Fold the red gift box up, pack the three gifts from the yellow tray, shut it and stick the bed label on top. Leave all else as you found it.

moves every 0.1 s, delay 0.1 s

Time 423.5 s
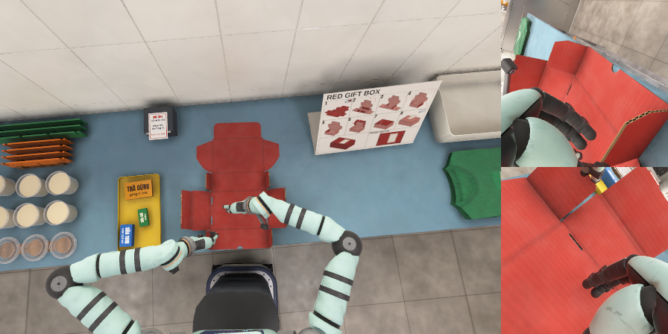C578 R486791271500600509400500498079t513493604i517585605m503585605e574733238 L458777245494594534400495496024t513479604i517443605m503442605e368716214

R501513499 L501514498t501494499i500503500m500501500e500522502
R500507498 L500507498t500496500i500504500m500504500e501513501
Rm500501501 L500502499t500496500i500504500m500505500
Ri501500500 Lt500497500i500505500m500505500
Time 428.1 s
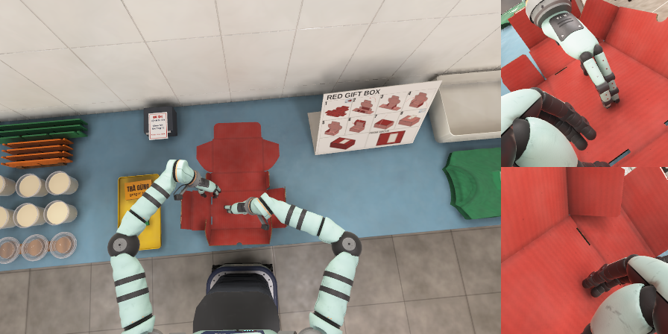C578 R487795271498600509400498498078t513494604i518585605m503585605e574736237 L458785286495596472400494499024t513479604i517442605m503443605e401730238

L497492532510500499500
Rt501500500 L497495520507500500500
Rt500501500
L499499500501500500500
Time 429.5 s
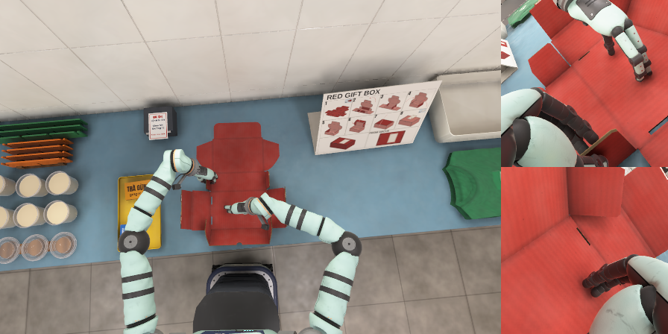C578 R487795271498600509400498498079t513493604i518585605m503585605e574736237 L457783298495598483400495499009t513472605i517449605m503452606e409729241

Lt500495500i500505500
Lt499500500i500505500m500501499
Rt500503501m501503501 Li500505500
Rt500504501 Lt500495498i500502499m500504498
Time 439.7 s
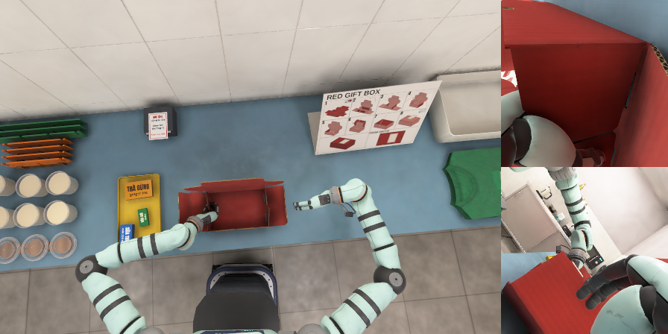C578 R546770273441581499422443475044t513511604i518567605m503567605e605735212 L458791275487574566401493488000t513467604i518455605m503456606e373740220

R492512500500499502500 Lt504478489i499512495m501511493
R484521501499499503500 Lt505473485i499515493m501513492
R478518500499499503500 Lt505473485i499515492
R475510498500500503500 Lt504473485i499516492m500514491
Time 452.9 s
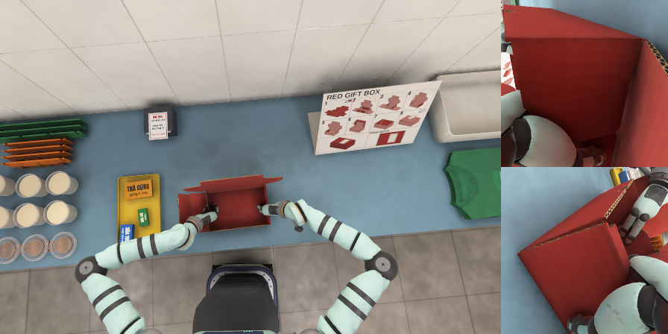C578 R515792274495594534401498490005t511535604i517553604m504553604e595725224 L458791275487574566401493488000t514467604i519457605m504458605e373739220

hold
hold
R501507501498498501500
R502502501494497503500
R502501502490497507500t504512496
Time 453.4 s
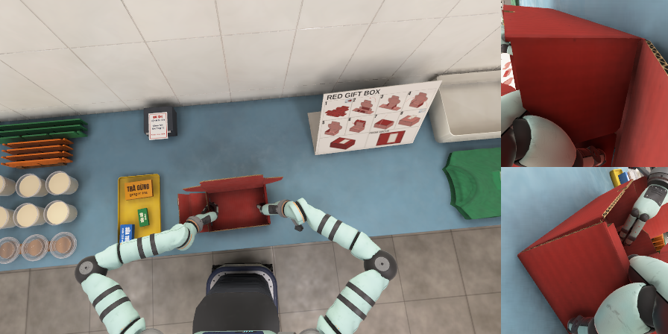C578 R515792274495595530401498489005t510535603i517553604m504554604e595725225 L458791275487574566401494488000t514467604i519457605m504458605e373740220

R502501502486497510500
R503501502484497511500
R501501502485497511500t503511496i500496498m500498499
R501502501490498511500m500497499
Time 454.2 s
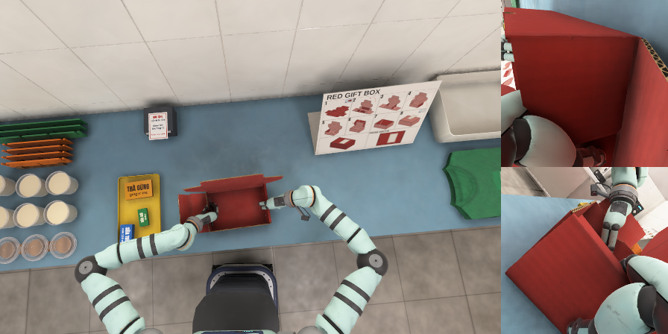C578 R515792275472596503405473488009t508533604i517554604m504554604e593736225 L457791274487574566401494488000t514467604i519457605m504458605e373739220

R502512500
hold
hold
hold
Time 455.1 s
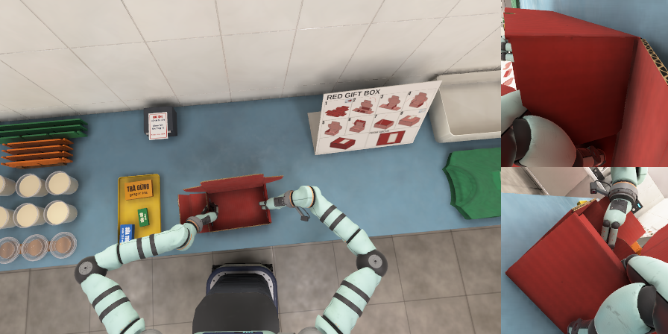C578 R515792275473596503404473489004t508533604i516550603m504551603e593736225 L457791274487574566401494488000t514466604i519457605m504458605e374739220

hold
hold
Ri495485493
R503510498499497505500
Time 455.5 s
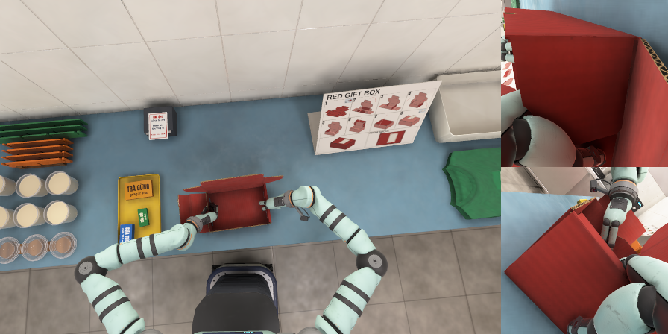C578 R515792275473596504404474489003t509533604i524548602m503550603e593736225 L457791274487574566401494488000t514466604i519457605m504458605e374739220

R502508498504497502500
R501506497510498499500
R500506496513499497500
R499506496514500495500
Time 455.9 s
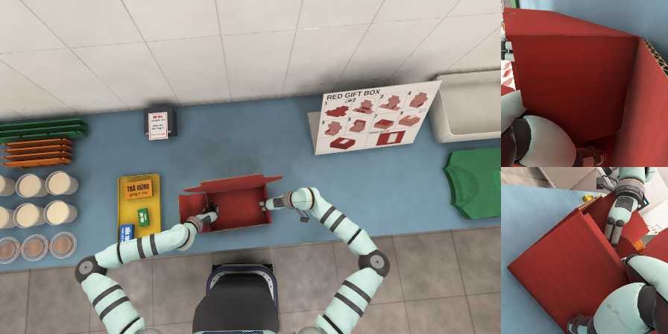C578 R516792275477597511403479487003t510535603i522550603m503551603e594734224 L458791274487574566401494488000t514466604i519457605m504458605e374739220

R498506495515501493500
R498507496514501492500 Lt504471484
R498508497511502492500e496485504
R497510497508502492500e493485506
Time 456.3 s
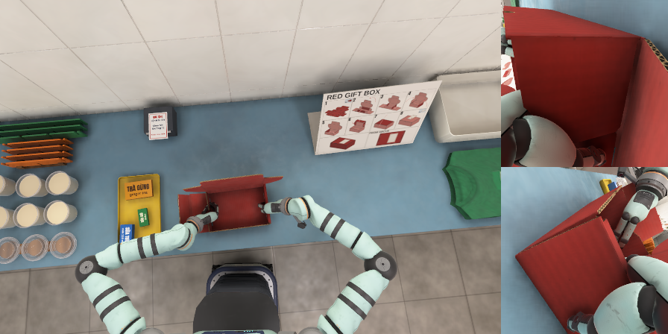C578 R516792275488595529401492487003t512537603i523552604m503553604e596728224 L458791274487574566401493488000t514466604i519457605m504458605e373739220

R497511498506502491500
R498510499504502491500
R499510499503501494500
hold
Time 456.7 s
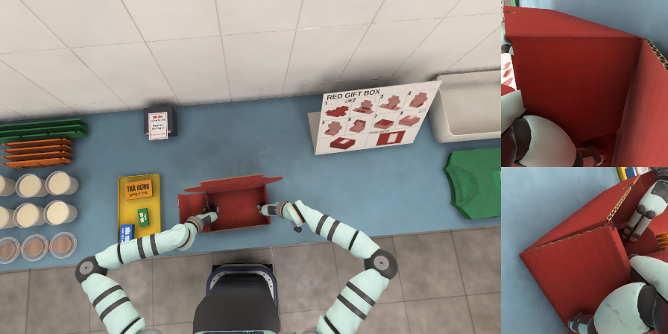C578 R515793274501594535400504491003t510536603i522551603m503552603e593720226 L458791274487574566401493488000t514466604i519457605m504458605e374739220

hold
R499510500501501495500
R498510500501502492500
R498511500501502492500
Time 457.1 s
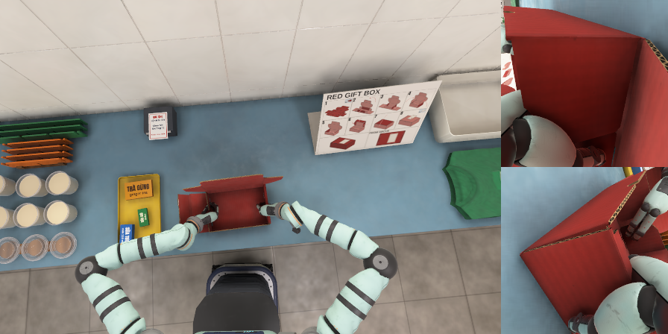C578 R515793274505593537401508493003t510536603i522551603m503552603e591719227 L458791274487574566401493488000t514466604i519457605m504458605e373739220

R499511500501502493500
R499510500500501495500
hold
hold
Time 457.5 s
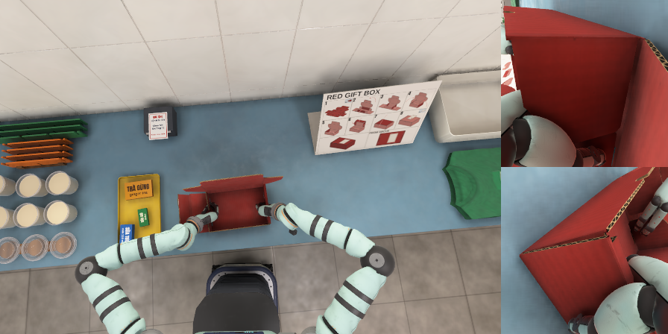C578 R515793274512592538401515495003t510536603i522550602m503552603e589717228 L458791274487574566401493488000t514466604i519457605m504458605e374739220

Li497515492
hold
hold
R500507500 L499498502495496499500t502484494i498508497m500508496e502504502
R500503500e494496504 L499495502490493499500t500499500i499500500m500501500e504504504
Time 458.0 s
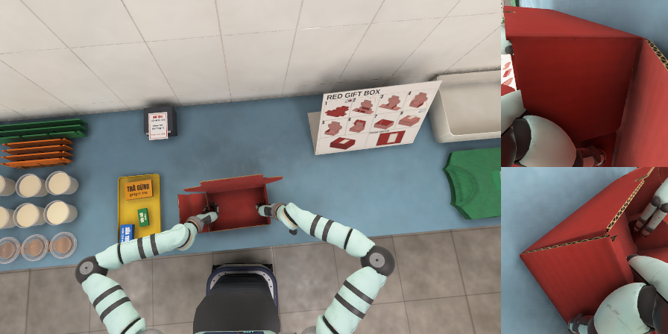C578 R515793274512592537401515495003t510536603i522550602m503552603e589717228 L458791274487575565401493487000t514466604i519457605m504458605e374739220

Re494496504 L499495502493495500500t500501500i500499500m500499500e504501503
R500503500 L499492500495499499500t500499499i500500499m501501499e501498501
L499471494487502495500t500499499i500500499m501500499e496486499
L498448489477503490500t500500499i500499500m500500499e493472497
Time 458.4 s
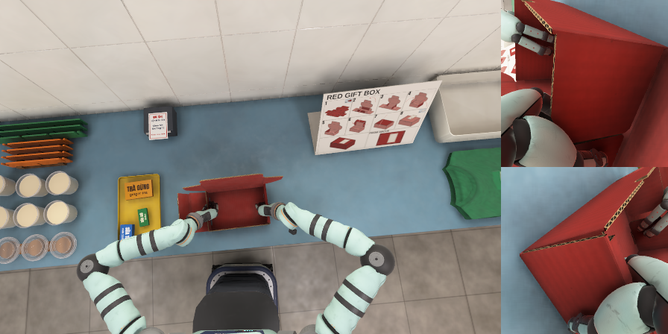C578 R515793274513592537401516495003t510536603i522551603m503552603e589715229 L457788274485583553402493483001t514469605i519455605m504456606e374740221

L491439489476504485500t500506499i500492500m500491499
L482442489480505482500t499512500i500486501m500485499
L471452490485506481500t499517501i499482501m500482500
L461463491489507480500t499516500i499484500m500484500
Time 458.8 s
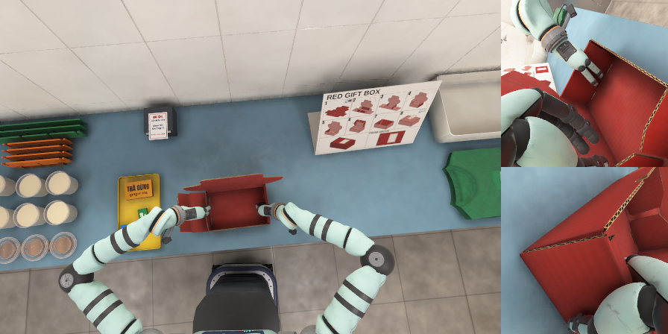C578 R515792274513592537401516495003t510536603i522551603m503552603e588715229 L452763268509596525401512490018t514476604i519446605m504445605e368729215

L449480491494509479500t499510500i499490500
L441497490499510479500
L442509490501510479500
L449518492501510481500
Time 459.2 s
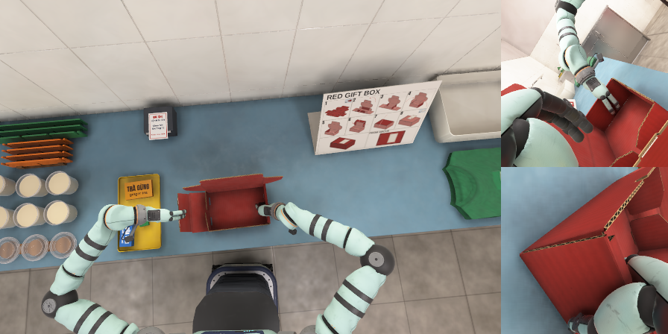C578 R515792274513592537401516495003t510536603i522551603m503552603e589715229 L431757264541590515409541502043t513489604i518433605m504433605e358730199

L466535495500507487500
L483547498499504493500
L494533499498502497500
L499511499
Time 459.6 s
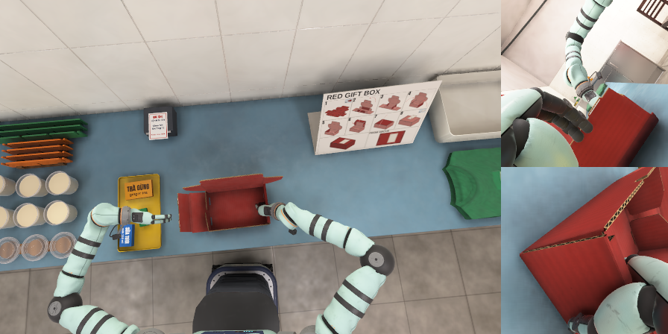C578 R515793274513592537401516495003t510536603i522551603m503552603e589715228 L418772262558581511418557510044t513489604i518433605m504433605e356740193

hold
hold
L510509503500500499500
L520516506500501497500
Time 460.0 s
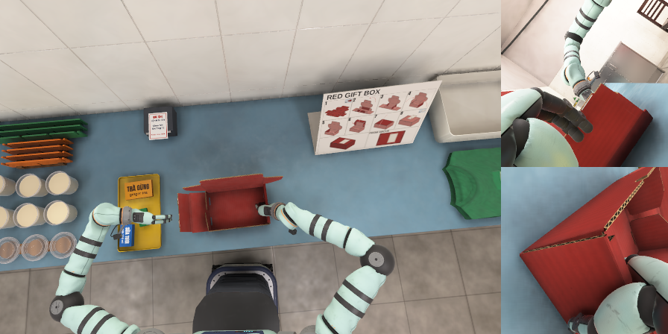C578 R515792274513592537401516495003t510536603i522551603m503552603e589715229 L419773262558581510418557509044t513489604i518433605m504433605e356742193

L524511506500501497500
L526503504500501498500
L527500502
L528500502501500498500
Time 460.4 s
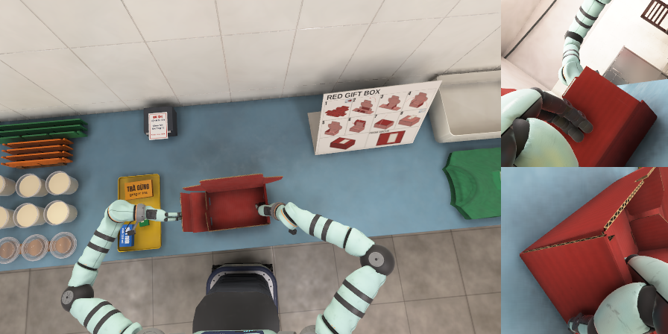C578 R515793274513592537401516495003t510536603i522551603m503552603e589715228 L430778265561579509421560511044t513489604i518433605m504433605e360748198

L528500503
L527500503500500499500
L525499503500500498500
L523498502m499499501
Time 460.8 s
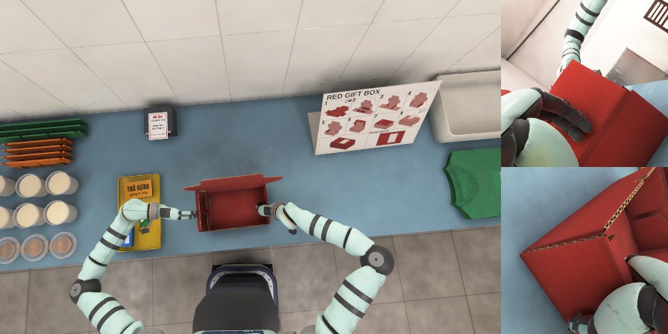C578 R515793274513592537401516495003t510536603i522551603m503552603e589715229 L442778266563577509422562511044t513489604i518433605m504433605e364752202

L522496502500500499500
L521495502i500499500
L519495502m500499500
L518496501i500499500
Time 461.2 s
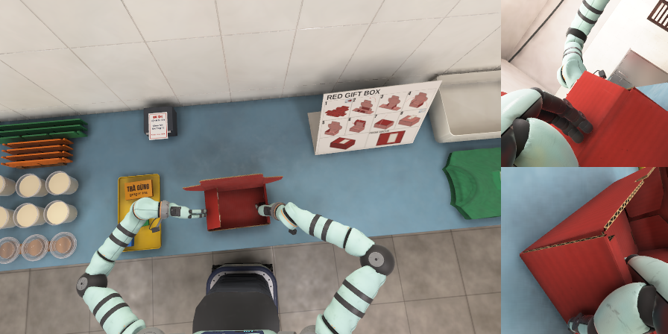C578 R515793274513592537401516495003t510536603i522551603m503552603e589715229 L451777267564576509424563511043t513489604i518433605m503434605e367754206

L517497501
L515498501t500498500i500501500m500502500
L511500501500499505500t500494500i500504500
L508502501501497510500t501485498i500510499m500505499
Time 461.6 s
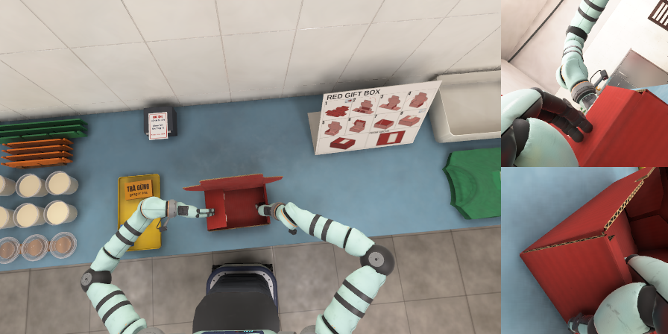C578 R515793274513592537401516495003t510536603i522551603m503552603e589715229 L458776268564577509423563511043t513488604i518433605m503433605e370755210

L506505500504495513500t502473493i499518497m501509498
L504509499506493515500t503471491i499520495m501510497
L503513499506492515500t502479494i500513497m500506499
L504516499506493514500t501486497i500506499e499488504
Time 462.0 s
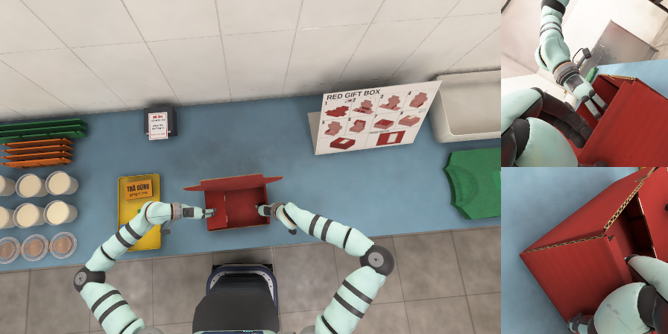C578 R515793274513592537401516495003t510536603i522551603m503552603e589715228 L458779268545587519411545507020t512476602i517444604m504443603e369748212

L505518500506493513500t502495500i500502500m500498501
L505519500505492513500
L503517501505493512500t502494499i500502499m500499500
L499514501505494510500t502488497i500508498m500503500
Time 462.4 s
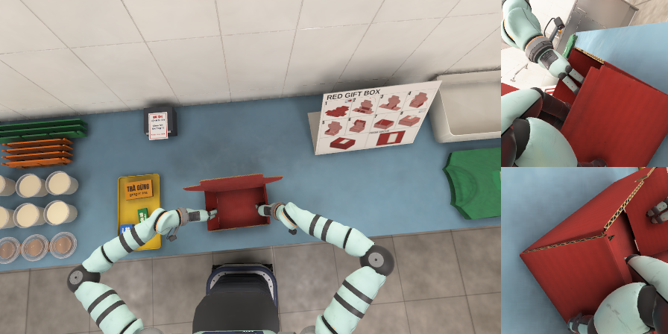C578 R515793274513592537401516495003t510536603i522551603m503552603e589715229 L458786269524592531403526499021t512476603i517443604m504442604e368740213

L495510500503496506500t502487497i500511498m500505500
L494507500501498503500t502488497i500513498
L495505500t502489497i500514497m500506499
Lt502490497i499515496m500507498
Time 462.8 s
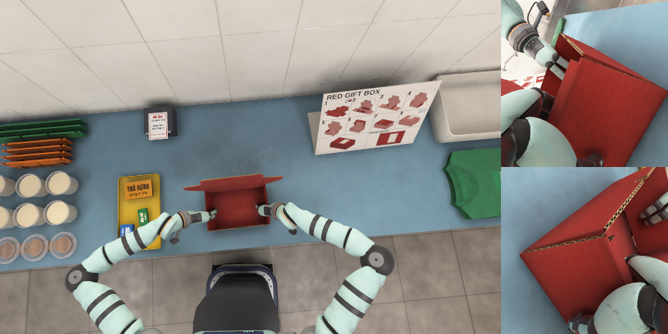C578 R515793274513592537401516495003t510536603i522551603m503552603e588715229 L457788269516592536402519495012t512469601i518444605m504444604e368737214

L498504501499500501500t502489497i499515495m500508498
Lt503488496i499516495
Lt503487496m500507498
Lt504486494i500516494m500507497
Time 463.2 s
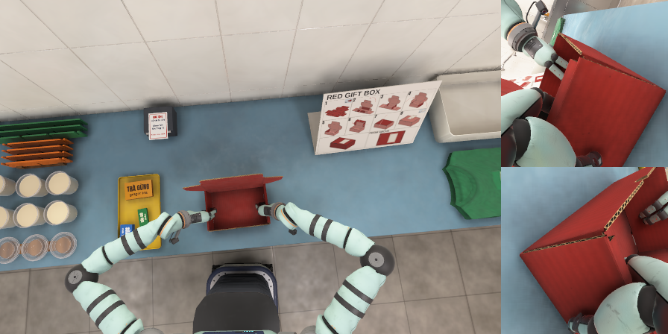C578 R515792274513592537401516495003t510536603i522551603m503552603e588715229 L457788269516592536402518496008t511467601i517447604m504447604e368737214

Lt504485494i500516494m500507497
Rt507536476i495482492m501490496
L499503500t504484493i499517493m500507497
Lt504482492i498519492m500509497
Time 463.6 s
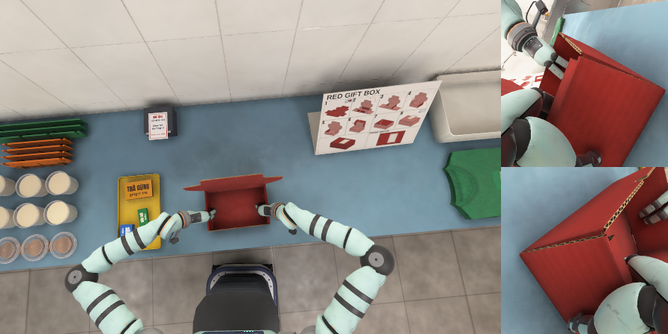C578 R515792275513592537401516495003t511536603i524551603m504552603e588715229 L457788269515592536402518495006t512466601i518448604m503447604e368737214

Lt504481491
Lt504480491i500520492m501509497
Lt506479490i503520492m501509496
Lt506478489i503520491m501509496
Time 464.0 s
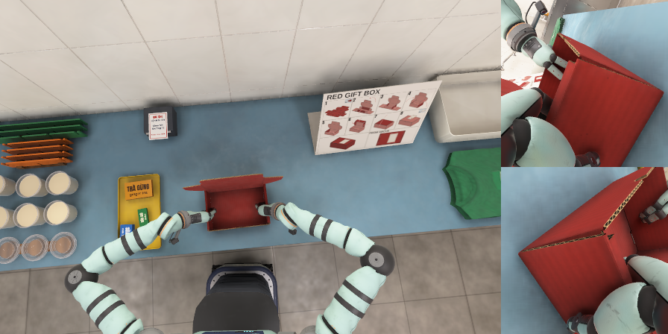C578 R515792275513592538401515496003t511536603i525551603m504552603e589715229 L457788268515592536402518495005t510466601i513449604m503449604e368737214

Lt507477488i502520490
hold
Lt505476487i496520490m500509495
L500503499500500501500
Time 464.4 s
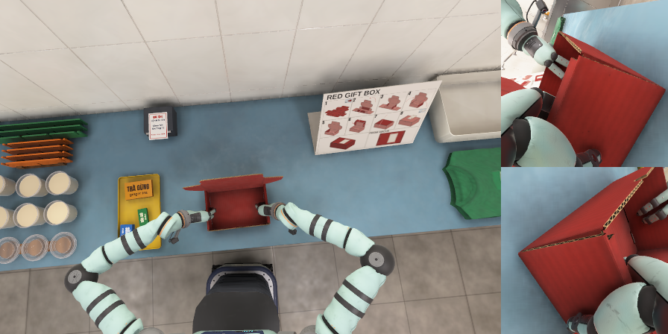C578 R515792275513592538401515496003t511536604i525551603m504552603e589715229 L456788269515592536402518495003t512465601i520451604m504450604e368737214

L501504500499499505500t505475486i497521489m500510495
L502505500498497509500
L502506501498496512500t507474485i500523488
L502508501498495513500t507473484m501511495
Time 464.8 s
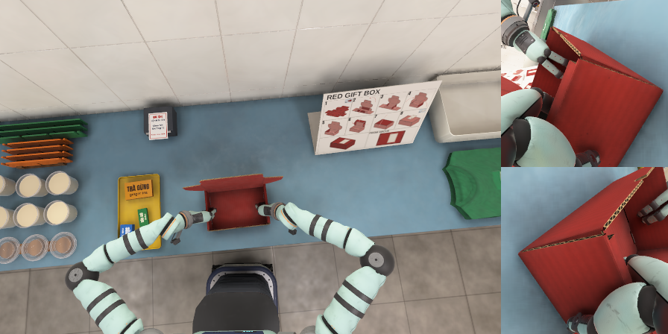C578 R515792275513592538401515496003t511536604i525551603m504552603e589715229 L456789269506593535401510492003t510465601i517451604m503450603e369736216

L502509501498495513500t507472483i499523488
Rt507537475i491481491 L501510501498495514500t507470482i500522489m501510496
L501511501497495514500
L500512501497495513500e517495516
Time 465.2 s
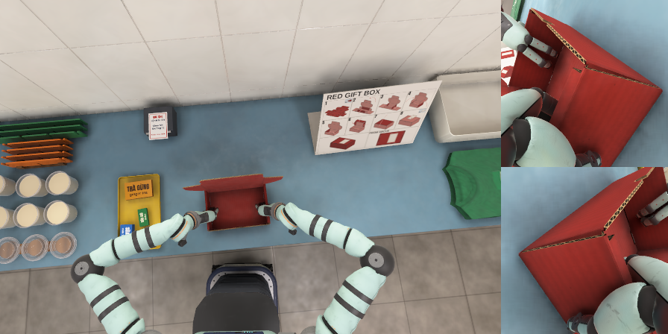C578 R515792275513592538401515496003t511536603i524551603m504552603e588715229 L457789269486593534402490485003t510467602i517452603m503451603e374733221

L499512502498497508500
Lt508468480
hold
hold
L496511501496502495500t507472484i500514493m501505498
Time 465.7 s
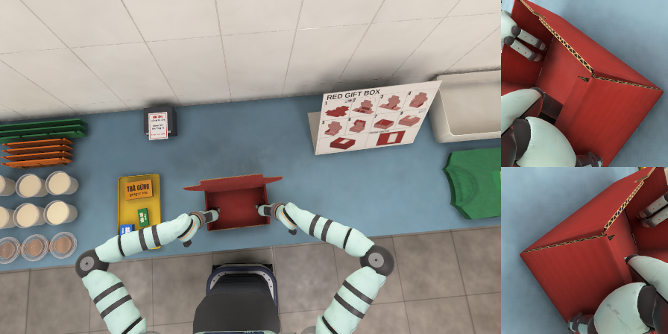C578 R515792274513592537401516496003t510536603i523551603m504552603e588715229 L458789269477592532403482482003t510469603i517454602m503453602e379730226

L495511501494504488500t506478490i500510496m501502499
L494511501492504485500t505482493i500507498m501500500
L494512501490504484500t505485495i500505499m500500501
L495511502489503483500t504488496i500505499m500500501
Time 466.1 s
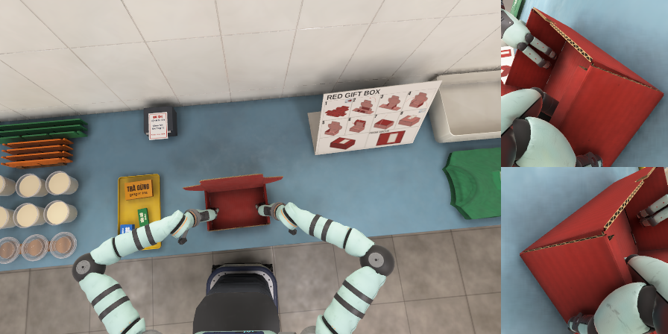C578 R515792274513592537401516496003t510536603i523551603m504552603e588715229 L457790269492596527401496487004t510469602i517453603m504452602e375733222

L496509502490503483500t504491497i500505498
L497508501492502484500t503493498
L498509501494502486500t502495499
L498509500496501489500
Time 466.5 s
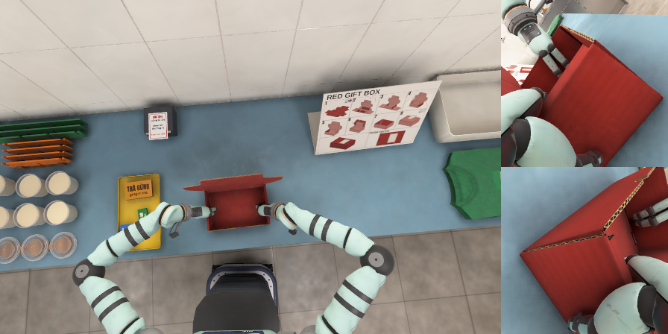C578 R515792274513592537401516495003t510536603i523551603m504552603e588715229 L457792269518598513402519491005t512467602i517450604m504450604e371741217

L498509500498500492500i500504499m500501500
R500504500 L497510500499500494500
L496511501t503492498
L496511501499501497500
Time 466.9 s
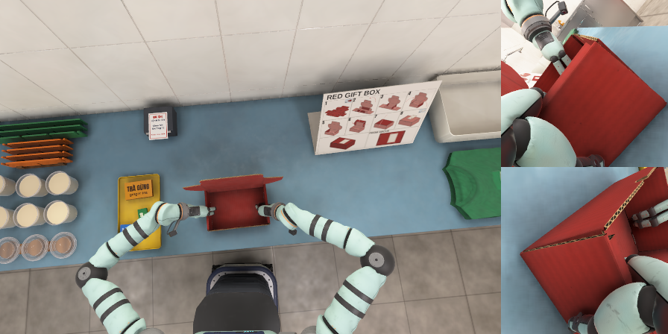C578 R515792274513592537401516496003t511536603i523552603m504553603e588715229 L457792269527596510405528490008t511471603i517451604m504450604e371745215

Lm500500499
L497511500
hold
hold
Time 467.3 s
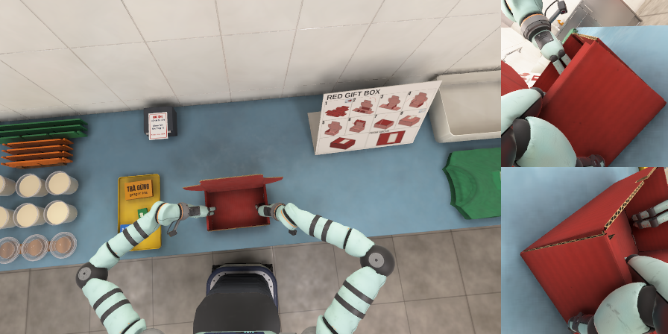C578 R515792274513592537401516496003t511536603i523552603m504553603e588715229 L457792269527596510404528491008t511471603i517451604m504450604e371745215

hold
Lt504482493i500510496m500504499
Lt506470484i500518491m500508496
Lt507466480i500521489m500510496
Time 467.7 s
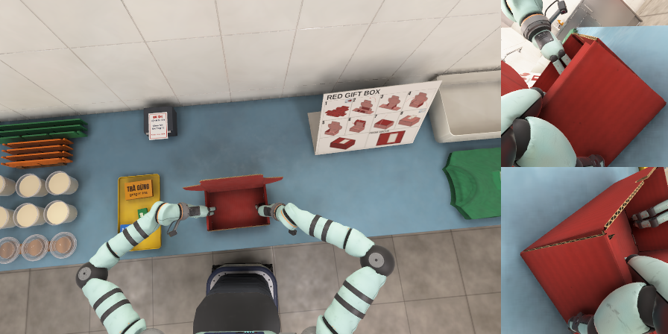C578 R515792274513592537401516496003t511536603i523552603m504553603e588715229 L457792269527596510404528490006t511470603i517453603m504451603e371745215

L497510500500501497500t507466480
Rt508535476i494480491m500489495 L498508500504500500500
L499506499509500504500t507467480
L500506498512500508500
